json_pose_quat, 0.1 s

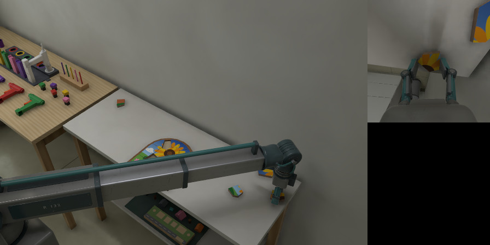R 801 -551 22, 0 0 -100, 98 21 0, 51. Base. Camera -45 -809 1116, 57 48 -66, 63 -78 -2
{"arm": {"position": [0.801, -0.551, 0.022], "rotation": [0.000, -0.628, -0.779, 0.000], "gripper": 0.051}, "base": [0.000, 0.000, 0.000]}

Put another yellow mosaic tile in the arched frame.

{"arm": {"position": [0.802, -0.551, 0.024], "gripper": 0.047}}
